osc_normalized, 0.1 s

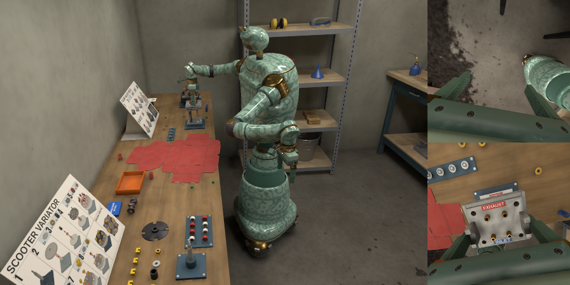R 410 -279 171, 0 1 -100, -20 -98 -1, 104. L 155 573 83, 0 0 -100, 0 -100 0, 110. Base. Camera 711 1599 832, -20 -87 -46, -97 24 -4

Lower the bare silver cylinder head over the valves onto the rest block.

[0.000, 0.000, 0.000, 0.000, 0.000, 0.000, -0.70, 0.000, 0.000, 0.000, 0.000, 0.000, 0.000, -1.00, 0.000, 0.000, 0.000]
